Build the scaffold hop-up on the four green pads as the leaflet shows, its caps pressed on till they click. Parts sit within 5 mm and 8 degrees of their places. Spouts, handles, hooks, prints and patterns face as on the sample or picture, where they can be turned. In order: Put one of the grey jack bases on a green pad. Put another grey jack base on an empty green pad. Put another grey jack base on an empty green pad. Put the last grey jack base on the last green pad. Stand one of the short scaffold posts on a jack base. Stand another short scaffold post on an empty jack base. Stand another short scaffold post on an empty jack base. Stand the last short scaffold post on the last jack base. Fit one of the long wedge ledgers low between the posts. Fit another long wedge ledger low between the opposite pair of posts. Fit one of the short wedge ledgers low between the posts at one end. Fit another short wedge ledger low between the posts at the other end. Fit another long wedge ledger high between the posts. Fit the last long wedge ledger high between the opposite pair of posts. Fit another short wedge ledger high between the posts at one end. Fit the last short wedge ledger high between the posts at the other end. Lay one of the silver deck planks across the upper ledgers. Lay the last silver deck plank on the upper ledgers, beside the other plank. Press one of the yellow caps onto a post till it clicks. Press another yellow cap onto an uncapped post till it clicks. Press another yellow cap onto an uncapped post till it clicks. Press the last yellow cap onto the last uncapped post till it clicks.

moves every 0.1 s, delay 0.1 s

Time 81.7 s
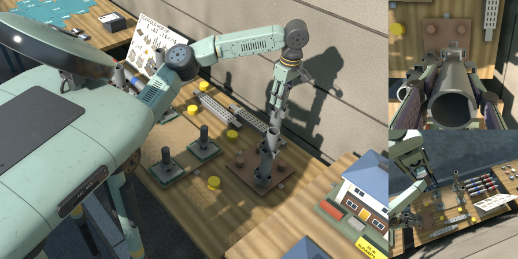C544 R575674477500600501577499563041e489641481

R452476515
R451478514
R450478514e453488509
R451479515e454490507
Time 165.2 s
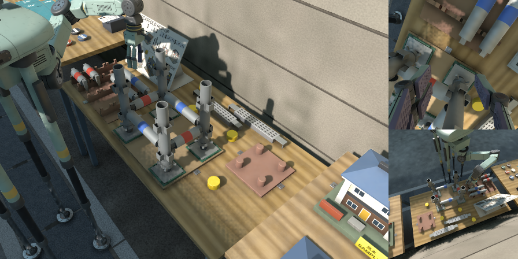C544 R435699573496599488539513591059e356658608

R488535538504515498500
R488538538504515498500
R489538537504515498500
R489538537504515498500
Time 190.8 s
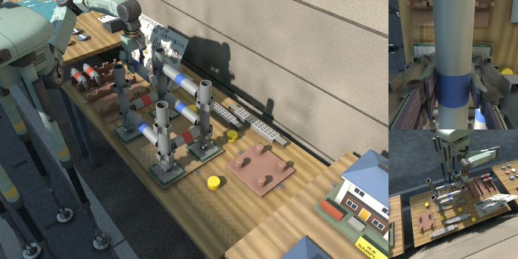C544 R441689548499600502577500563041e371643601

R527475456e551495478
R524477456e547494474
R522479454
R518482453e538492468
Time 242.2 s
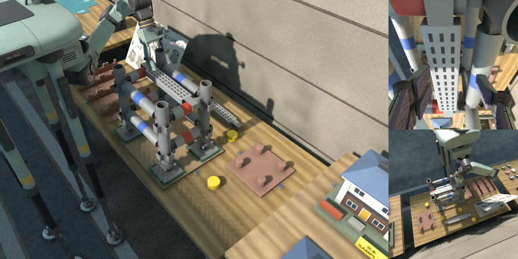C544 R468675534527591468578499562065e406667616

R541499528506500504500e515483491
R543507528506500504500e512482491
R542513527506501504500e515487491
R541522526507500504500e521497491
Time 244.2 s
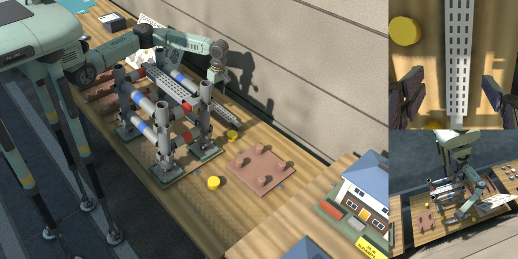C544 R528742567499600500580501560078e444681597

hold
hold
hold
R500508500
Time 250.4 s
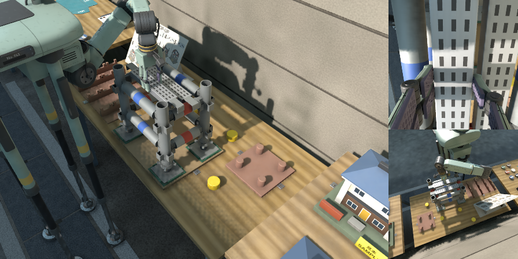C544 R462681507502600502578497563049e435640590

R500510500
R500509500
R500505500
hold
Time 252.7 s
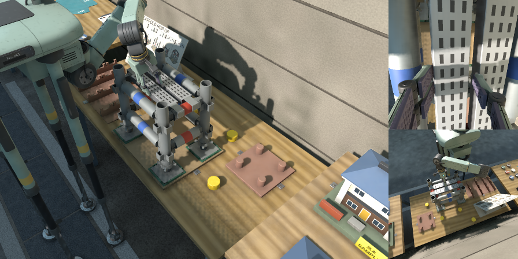C544 R461683506520597517575474561054e437636585

R503500503
hold
hold
hold
R498491499
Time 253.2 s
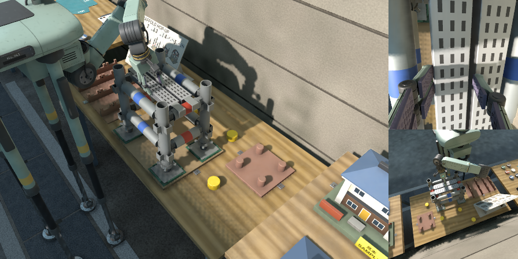C544 R462683507520597516575474561054e437637586

R497481498
R499477502499500501500
R504479509499500502526
R513482521498500502500
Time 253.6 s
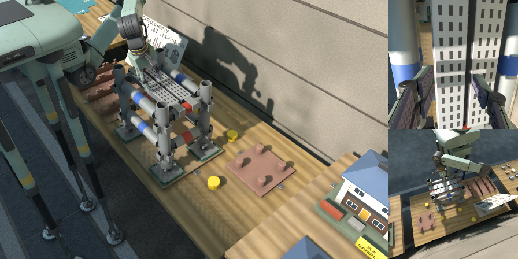C544 R462676507519597516575475561054e436635585

R521485532497500503500
R526491539497500504500
R530497541498500504500
R532501542498500503500e485511518
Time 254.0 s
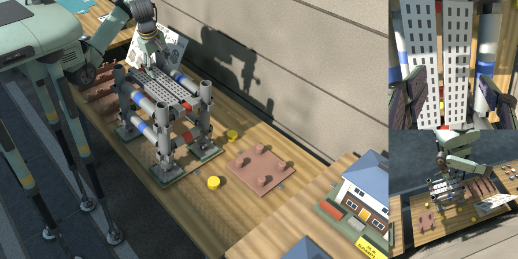C544 R469670520515598512576481562076e432640593

R531503541497500503500e485508515
R532506541497500504500e487506512
R533510540498500504500e489503508
R532516539498500503500e495508507
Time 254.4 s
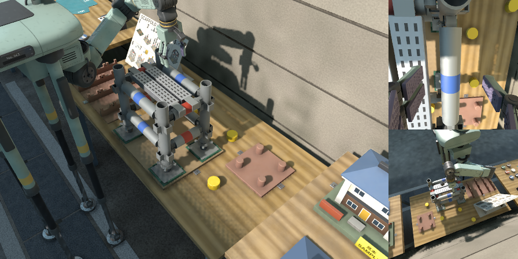C544 R483671538509599507577489562080e427645599

R529522535498501503500
R523530529497500503500
R516536523498500502500e494509508
R510542517499500502500e492508508
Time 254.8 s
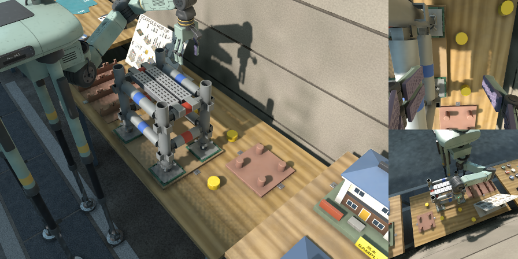C544 R495681553502600502578497562080e426652602

R507548514499500501500e495518510
R505551510499500501500
R503553510
R502552508
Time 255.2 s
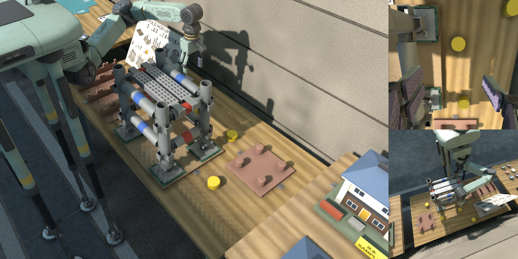C544 R499701560500600500578500562080e424658606

R501552507
R501552507
R501552507
R500551506
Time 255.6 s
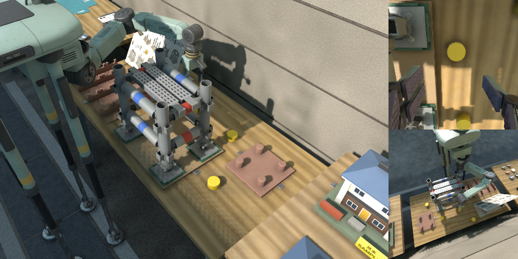C544 R499723563499600501578500562080e423669610

R499547505
R499538505
R500526504
R500513502
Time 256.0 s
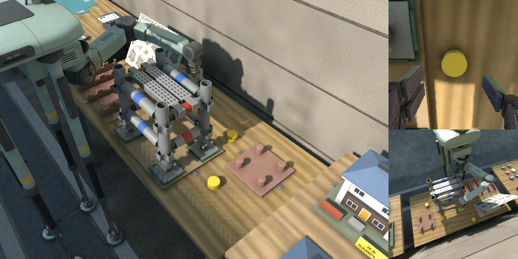C544 R499743565500600501578500562080e422679611

hold
R500500500
hold
R500502499
R500509499
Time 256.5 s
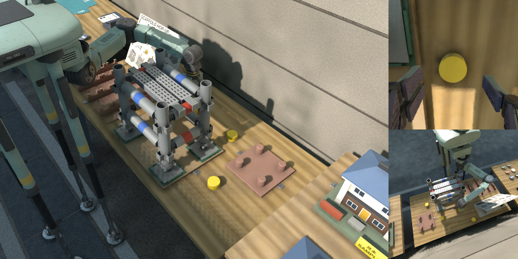C544 R499747566500600501578500562080e422681611

R501517499
R501524499
R500528499
R500524499
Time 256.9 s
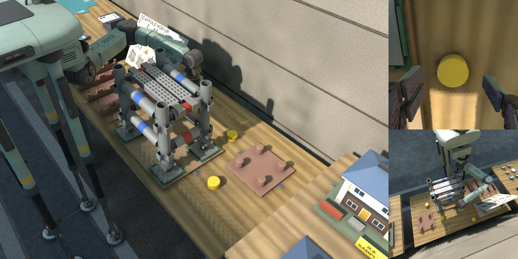C544 R500753565500600501578500562080e422684611

R500519500499500500460
R500510500499500499460
R500506500500500499460
R500502500500500500460e500503500
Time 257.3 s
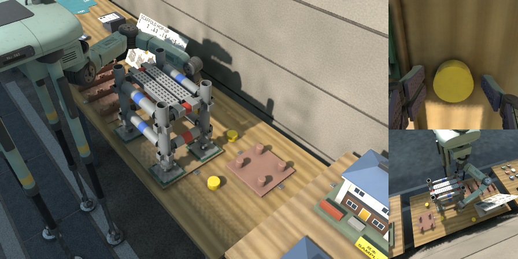C544 R500762565500600500578500562073e422688611

R500500500500500500460e499505500
R500499500500500500460e500501500
R500500500500500500460e500499500
R500501500500500500490
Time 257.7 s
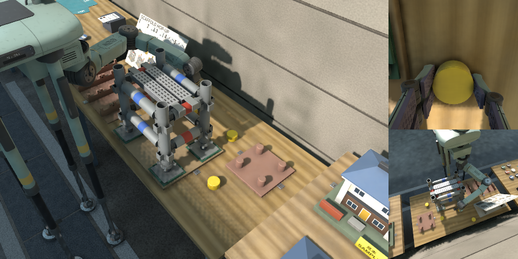C544 R500762565500600500578500562049e422689611

R500500500500500500490
R499500500500500500490
hold
hold
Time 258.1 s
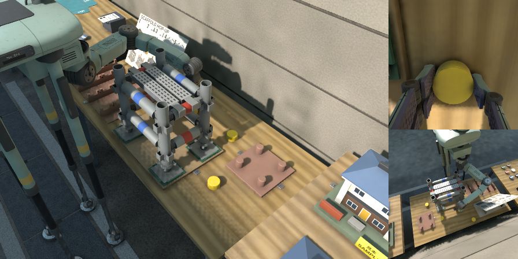C544 R500762565500600500578500562049e422689611

hold
R500489500
R500477501
R499464502501500501500
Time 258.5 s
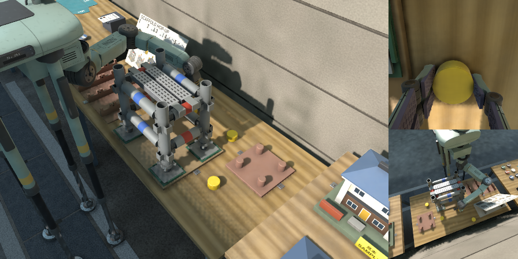C544 R500759565500600500578500562049e422689611

R498455503
R497450504501500501500
R496448505501500501500
R496449505501500502500
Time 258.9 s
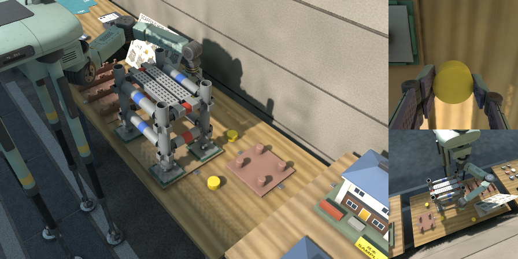C544 R498739567500600501578500562049e421678612

R496448505502500502500
R495449505e497476497
R494447505501500501500e497476496
R493448505501500501500e496474495
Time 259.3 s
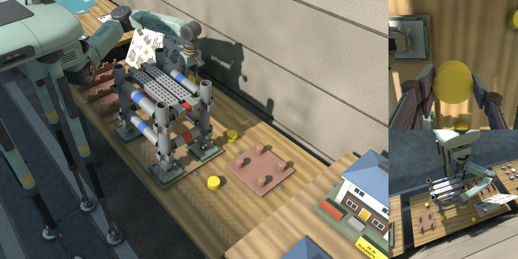C544 R496717569498600503578500562049e419667611

R492449504501500501500e496474494
R491449503501500501500e496475494
R490449503502500502500
R488450502
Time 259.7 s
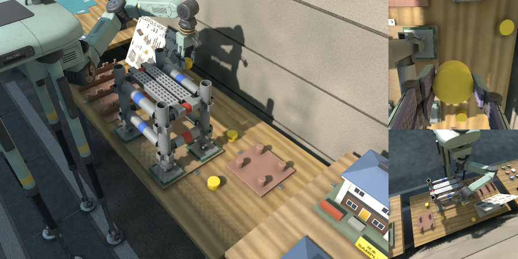C544 R493694570497600505578500562049e417656609

R485450500501500501500
R481452497501499501500
R478455494502499502500
R473461488
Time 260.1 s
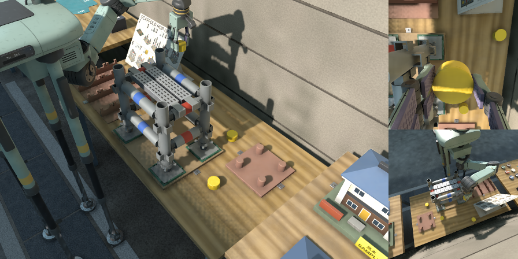C544 R485673570495600507578500563049e414645605

R469470483
R467483478e481486497
R469495476
R475505479
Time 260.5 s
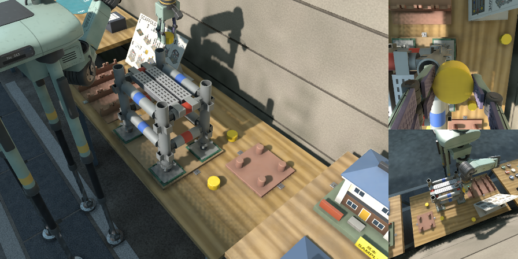C544 R472662562495600508578499563049e407636603

R482509485
R491508492
hold
hold
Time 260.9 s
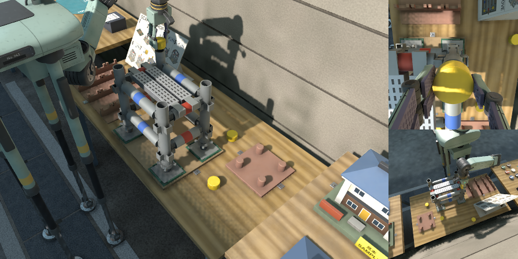C544 R466664556494600508578500563049e403636604

hold
hold
R500505500
R499509500
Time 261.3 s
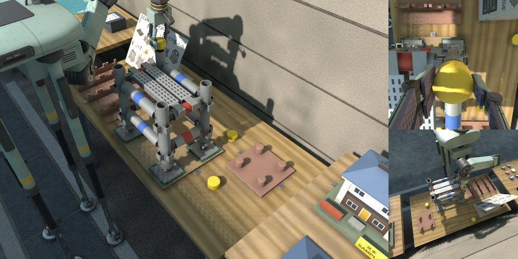C544 R466664556494600508578500563049e403636604

R499510501
R500508501
R499506501499501499500
R498505502
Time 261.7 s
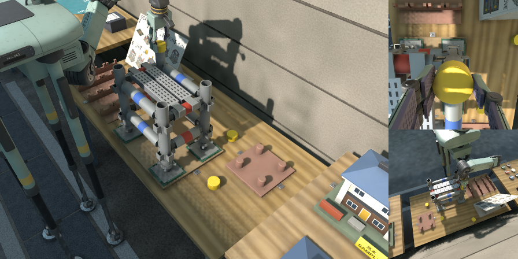C544 R465668557494600507578500563049e403638605

R498505503496500497500
R499507502494500496500
R499509501495500497500
R500511500497500498500
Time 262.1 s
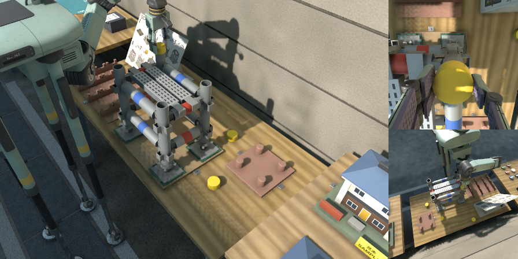C544 R465671557499600501578500562049e399642608

R500511500
R500509500
R500508500
R500508500
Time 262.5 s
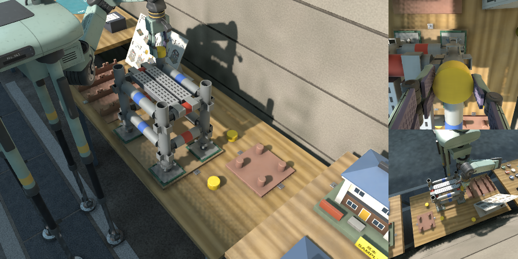C544 R465675557500600499578500562049e398645610

R500508500
R500510500
R500511500
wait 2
R500505500
R500499500
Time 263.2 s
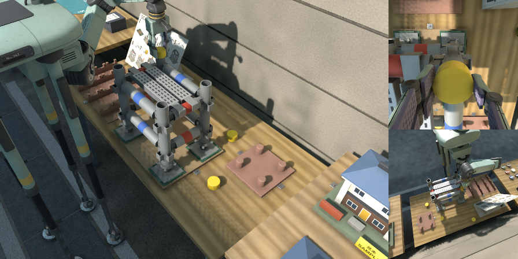C544 R465676557500600500578500562049e398646610

R500498500
hold
hold
R500498500500500500521
R500499500
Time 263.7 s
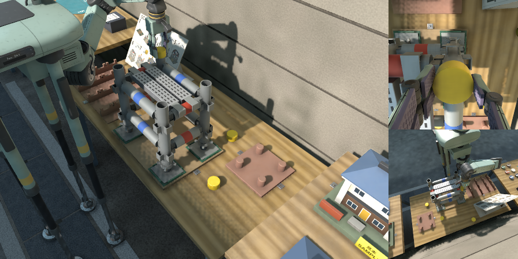C544 R465675557500600500578500562049e398645610

hold
hold
hold
hold
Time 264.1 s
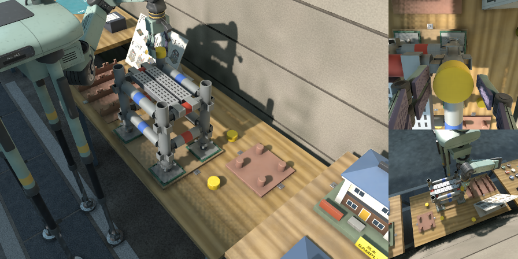C544 R465675557500600500578500562069e398645610

hold
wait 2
R500489500
R500479501
R504475503
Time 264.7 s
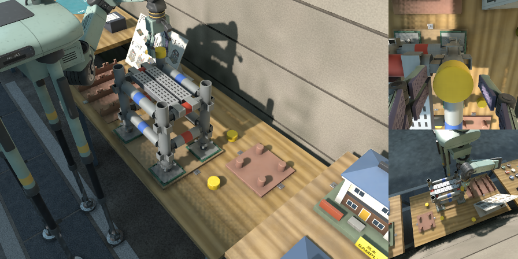C544 R465674557500600500578500562070e398645610

R510477507500500500510
R521484515
R531491523
R537501528
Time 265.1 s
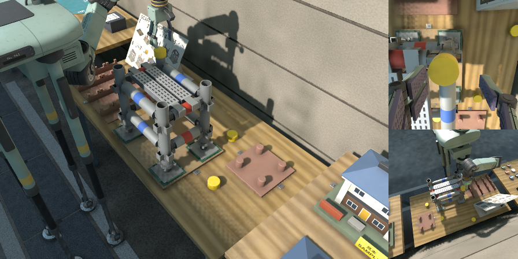C544 R470664561500600499578500562074e402641607

R540511530
R539523529502500501500
R535531527504500502500
R530537525506500503500
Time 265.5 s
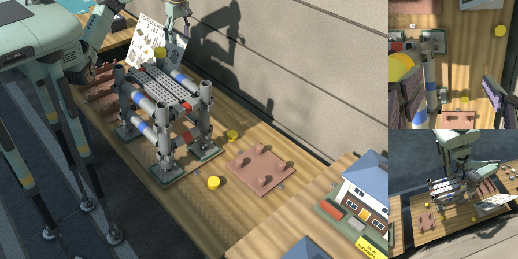C544 R486668573499600500578501562080e411644606

R527542524507500504500
R524545523508500505500
R520545521508500505500
R518546520508500504500
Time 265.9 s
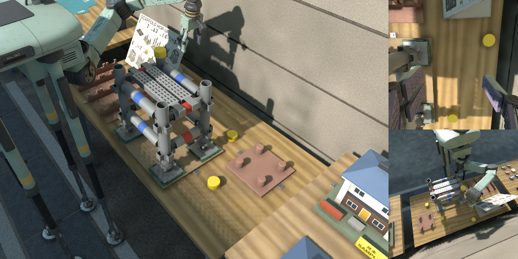C544 R498685584492599509578501562080e420650605

R517547520507500504500
R516548520507500505500e516507494
R517549521507501505500e517507492
R517547522
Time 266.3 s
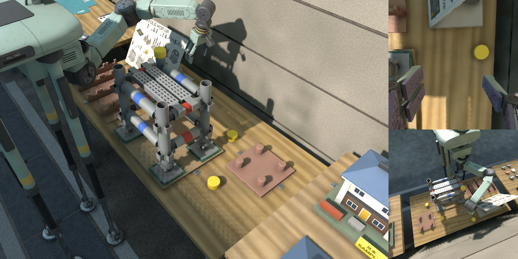C544 R505705592484597519578501563080e428655603

R517548521502500500500
R516548521
R516549521
R516546520
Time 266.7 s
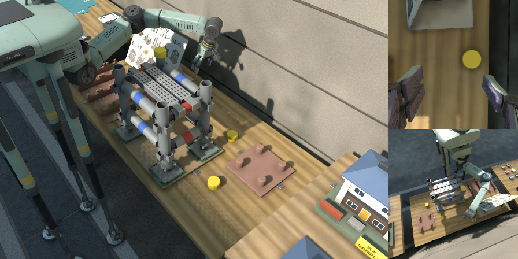C544 R512725602481595523578500563080e434664602

R514543519
R511535515
R508526511
R504512505
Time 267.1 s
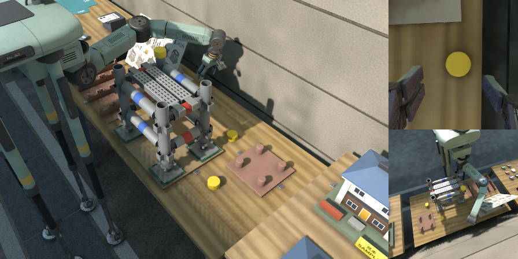C544 R518743610481596523578500563080e440674600

R502504501
hold
hold
R498509501
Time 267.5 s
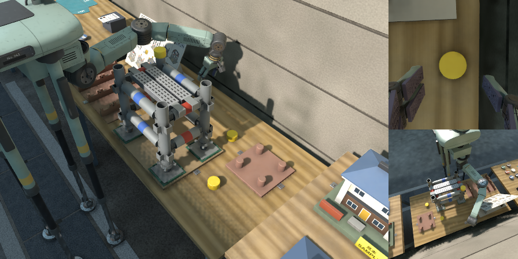C544 R519746611482596523578500562080e441676599

R496518503
R495525505
R495527506
R496523505
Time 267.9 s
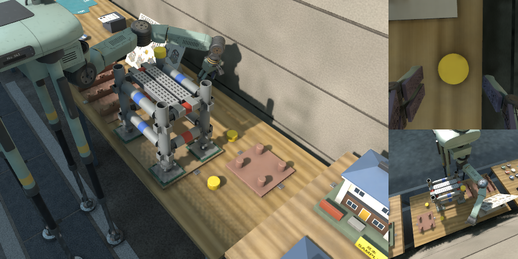C544 R518753612482596523578500562080e440679600

R497517504500500500460
R498510503500500500460
R498506501500500500460
R499502500500500500460
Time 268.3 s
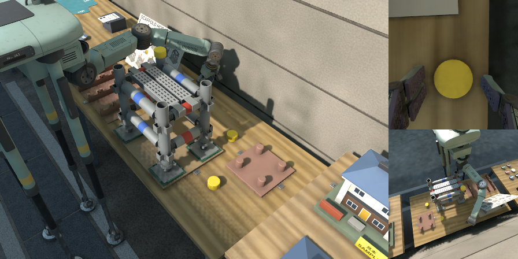C544 R517760614482596523578500563072e439683601

R500500500500500500460
R500500500500500500460
R500500500500500500490
R500500500500500500490
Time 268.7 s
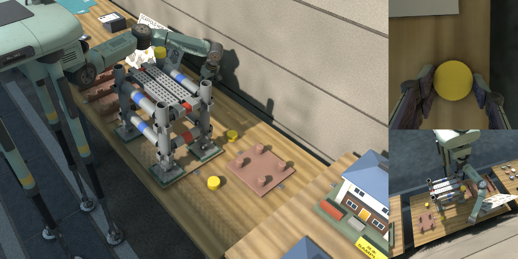C544 R516761614482596523578500563050e439683601

R500500500500500500490
hold
hold
R499490500
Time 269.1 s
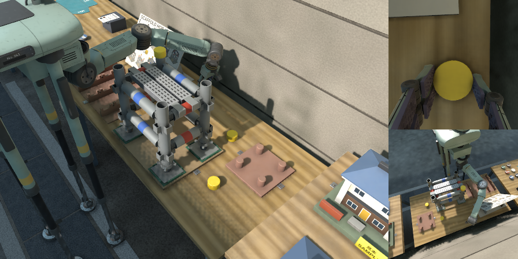C544 R516761614482596523578500563049e439683601

R497480498
R488472494500497500500
R478468490500492501500
R469464486500488501500
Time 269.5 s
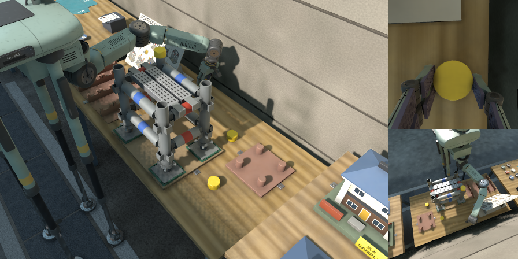C544 R514754613482596523577499564049e436679603

R465463484501485502500
R464463483501484502500
R463464482500484502500
R462463482500484502500
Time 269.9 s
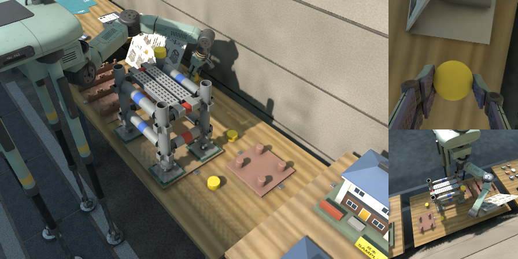C544 R500738607476595521563499578049e426669608

R461463482500483502500
R461464482500483502500
R462464481500484502500
R462464481499484503500
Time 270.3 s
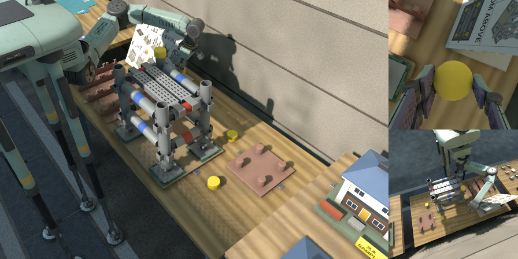C544 R483723599471595515543499590049e414659611

R462464481499484503500
R462465481500484502500
R462464480500483502500
R462464479499483502500
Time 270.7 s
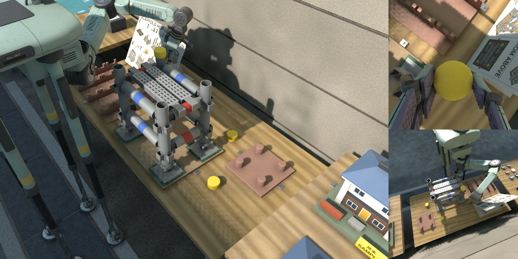C544 R467708591467594508521499598049e401649611

R464465479499484503500
R464464477499484503500
R465464474499483502500e472488495
R467465471499483502500e476495497
